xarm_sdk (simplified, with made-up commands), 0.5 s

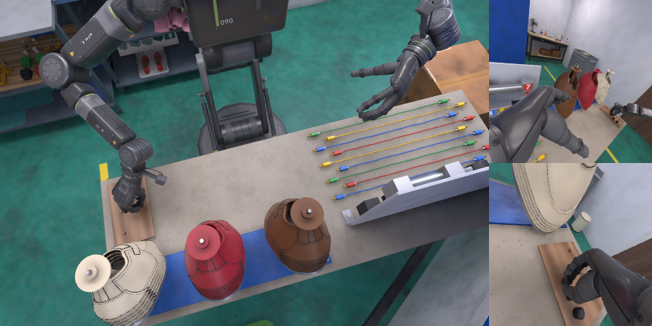R 407 -448 43, 1 0 -100, 64 -76 1, 14, tips 15 32 124, 24 61 126, 6 61 125, -10 40 61, -21 39 55. L 391 216 379, -19 -83 -53, -96 26 -7, 96, tips 16 12 123, 21 -102 125, 3 -106 126, -13 -107 122, -27 -102 104. Base. Camera 745 -155 993, -37 8 -92, 26 97 -2
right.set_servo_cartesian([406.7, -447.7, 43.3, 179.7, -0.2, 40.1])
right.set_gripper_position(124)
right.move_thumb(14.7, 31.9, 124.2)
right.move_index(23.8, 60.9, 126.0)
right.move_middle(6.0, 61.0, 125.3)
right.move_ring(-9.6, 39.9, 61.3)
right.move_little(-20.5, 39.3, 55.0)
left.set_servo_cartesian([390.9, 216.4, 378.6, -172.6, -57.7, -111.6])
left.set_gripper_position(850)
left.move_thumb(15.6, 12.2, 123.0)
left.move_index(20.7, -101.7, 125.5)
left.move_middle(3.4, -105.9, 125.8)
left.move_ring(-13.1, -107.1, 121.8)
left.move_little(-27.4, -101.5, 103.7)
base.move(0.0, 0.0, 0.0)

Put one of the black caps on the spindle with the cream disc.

right.set_servo_cartesian([406.3, -447.7, 61.8, 179.9, 0.3, 40.1])
right.set_gripper_position(3)
right.move_thumb(15.5, 42.8, 121.6)
right.move_index(22.8, 53.7, 124.1)
right.move_middle(6.0, 55.9, 123.4)
right.move_ring(-9.6, 39.9, 58.3)
right.move_little(-20.9, 40.4, 51.9)
left.set_servo_cartesian([390.9, 216.6, 378.6, -172.7, -57.6, -111.5])
left.move_thumb(15.2, 11.6, 123.4)
left.move_index(21.0, -104.9, 124.8)
left.move_middle(3.4, -106.1, 125.8)
left.move_ring(-12.9, -106.3, 121.8)
left.move_little(-28.0, -104.3, 101.9)
